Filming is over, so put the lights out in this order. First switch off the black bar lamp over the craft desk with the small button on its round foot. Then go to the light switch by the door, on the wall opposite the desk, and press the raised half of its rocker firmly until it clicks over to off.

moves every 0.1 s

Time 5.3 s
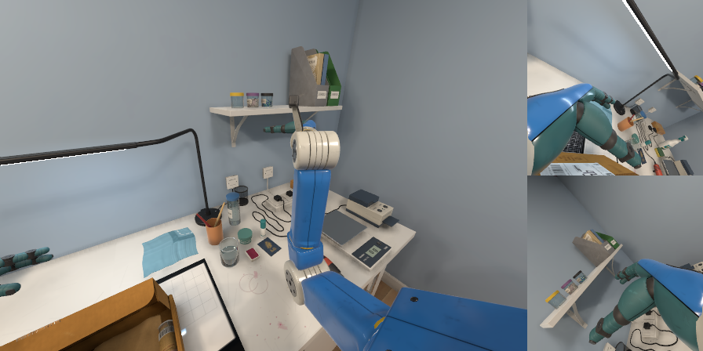C524 R515520380440506580580497560096t515488623i521606624m504606625e529602321 L396570301580514558559476423096t515512623i521394624m504394625e402625214

R501499499 L501498499
R501496499 L501496499
R501489499e500491500 L501489499e500491501
R502480499e500482500 L501480499e500482501
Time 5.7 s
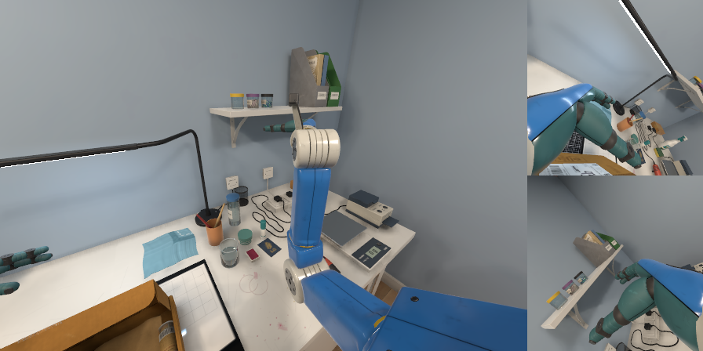C524 R515519380440506580580497560096t515488623i521606624m504606625e529602322 L396569301580513558559476423096t515512623i521394624m504394625e402626214

R502475499e500478500 L501475499e499477501
R502476498e500478500 L502476499e499478501
R501480499e500481499 L501479500e501480500
R501487500e501488497 L501487500e503486499
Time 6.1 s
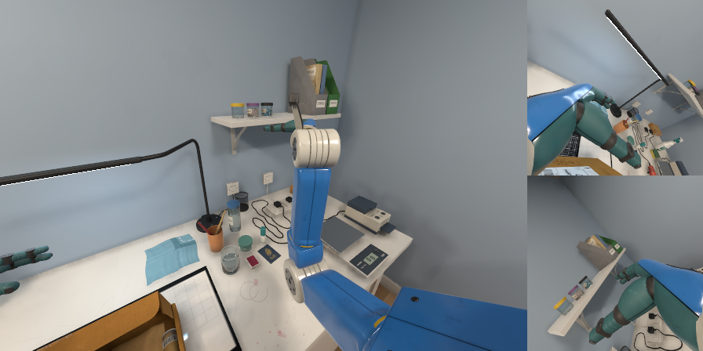C524 R515520380440506580580497560096t515488623i521606624m504606625e528602322 L396569301580514558559476423096t515512623i521394624m504394625e402626215

hold
hold
hold
R501498499
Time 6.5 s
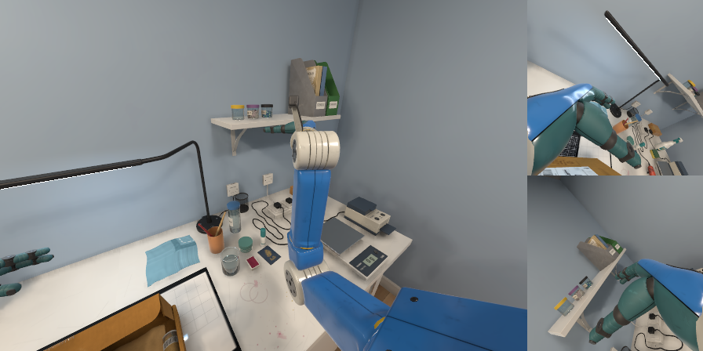C524 R515520380440506580580497560096t515488623i521606624m504606625e529602321 L396570301580514558559476423096t515512623i521394624m504394625e402625214

hold
Rt504502501i500502499
Rt531521502i501510496m500507499
Rt555551491i503526485m500518496 L501498499
Rt554578471i505533477m500532488
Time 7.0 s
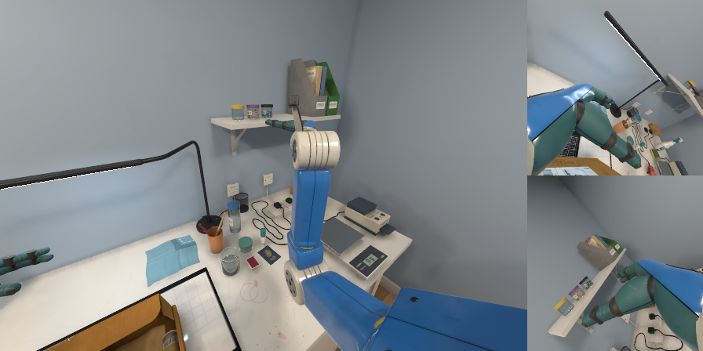C524 R515520380440506580580497560093t546507625i522615620m504614624e529602321 L396570301580514558559476423096t515512623i521394624m504394625e402625214

Rt520589454i504528477m500537480
Rt490568460i503518483m500522487
Rt479538478i501508491m500511491
Ri501503497m500504496
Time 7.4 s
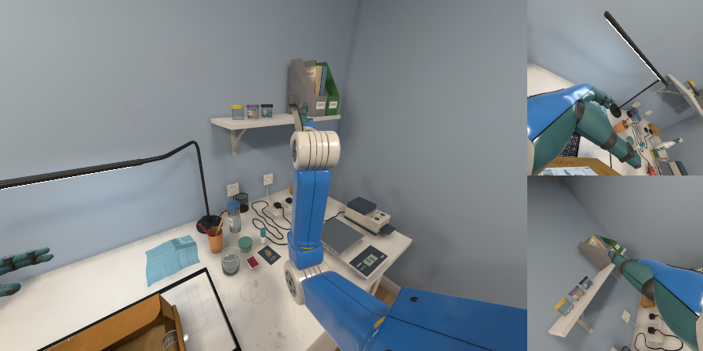C524 R515520380440506580580497560033t565597578i526642599m504648607e529602321 L396570301580514558559476423096t515512623i521394624m504394625e402625214

Rt494500504i501493507m500484511
Rt491491512i502483514m501427517
Rt484484516i503480516m501394483
Rt477482512i502478514m501416446
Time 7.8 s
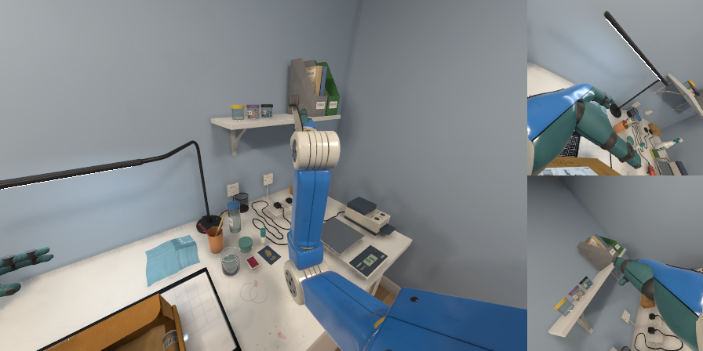C524 R515520380440506580580497560000t552592588i528627613m505577622e529602321 L396570301580514558559476423096t515512623i521394624m504394625e402625214

Rt481487506i501486508m501462447
Rt488494502i500491504
Rt496497500i500495502m500500493
Rt500497501m500501494
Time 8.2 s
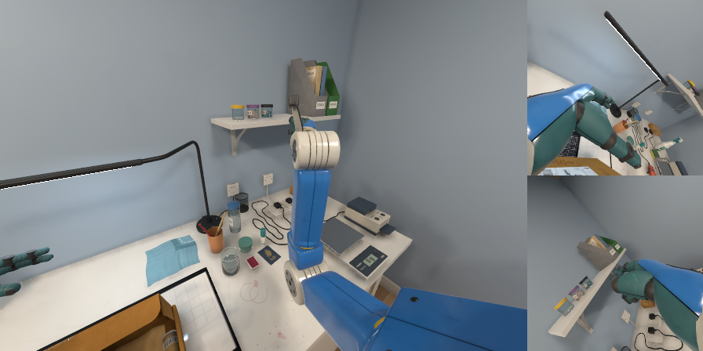C524 R515520380440506580580497560000t532581594i529612621m506539569e529602321 L396570301580514558559476423096t515512623i521394624m504394625e402625214

R502502499499500499500
R502509500498499496500
R503518501497498492500t499500500
R504526502495497488500
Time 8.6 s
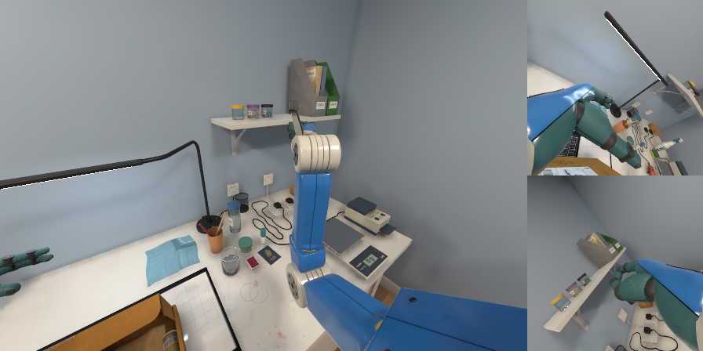C524 R516525380439512579579493561000t533578595i529610622m506540564e531604320 L396570301580513558559476423096t515512623i521394624m504394625e402625214

R504530502494496486500
R504533502493496485500e522515493
R504534503493496484500
R503535503493496484500
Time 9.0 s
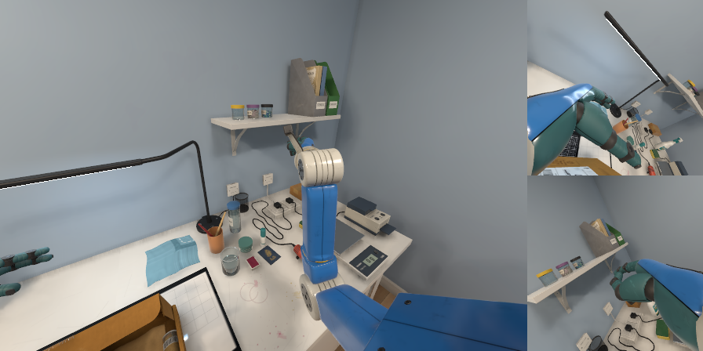C524 R517540381440533573572482567000t532578595i529610622m506540564e540611317 L396570301580514558559476423096t515512623i521394624m504394625e402625214

R503535502492496484500
R503536502492496484500
R503535503493496484500
R503535503493496484500e521509491
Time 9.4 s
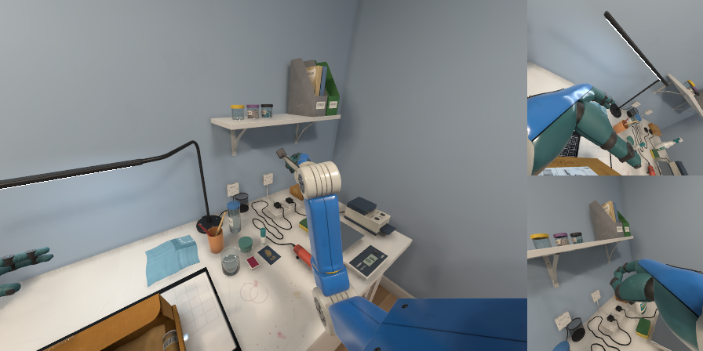C524 R518557383447554565563474573000t532578595i529610622m506540564e548616313 L396570301580514558559476423096t515512623i521394624m504394625e402625214

R503535503493496484500e521508491
R502535503493496484500e519507491
R502534503493496485500e517506491
R502535502493496485500e517505492
